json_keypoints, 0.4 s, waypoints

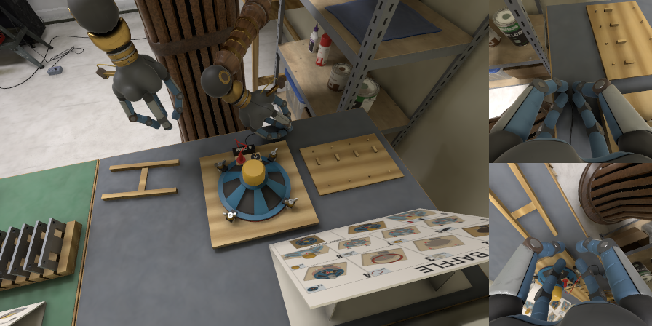R 328 -215 147, 11 13 -98, -7 99 13, 36, tips 0 -28 179, 28 0 179, 0 28 179, -27 0 179. L 400 137 24, 22 67 -71, 83 26 50, 18, tips 0 19 179, 20 0 179, 2 -19 178, -18 1 179. Base. Camera 860 -173 621, -53 18 -83, 39 92 -4
{"right": {"points": [315.4, -230.7, 265.4, 330.5, -242.1, 143.7, 326.4, -187.0, 150.8], "thumb": [0.0, -27.5, 178.9], "index": [27.6, -0.1, 179.1], "middle": [0.0, 27.8, 179.0], "ring": [-27.4, 0.1, 179.0]}, "left": {"points": [373.1, 55.9, 108.9, 415.2, 141.4, 33.6, 384.0, 131.7, 14.6], "thumb": [0.0, 18.6, 179.1], "index": [19.9, 0.0, 179.1], "middle": [1.8, -18.8, 178.5], "ring": [-17.9, 1.3, 178.9]}, "base": [0.0, 0.0, 0.000]}

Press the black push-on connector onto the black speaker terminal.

{"right": {"points": [315.6, -230.5, 265.5, 330.6, -242.0, 143.8, 326.6, -186.8, 150.9], "thumb": [0.0, -27.6, 178.9], "index": [27.7, -0.1, 179.0], "middle": [0.0, 28.0, 179.0], "ring": [-27.5, 0.1, 178.9]}, "left": {"points": [373.0, 56.1, 107.0, 407.8, 139.5, 27.3, 391.2, 134.3, 17.3], "thumb": [0.0, 10.6, 179.1], "index": [10.5, 0.0, 179.5], "middle": [0.5, -11.8, 179.0], "ring": [-10.7, -0.3, 179.1]}}
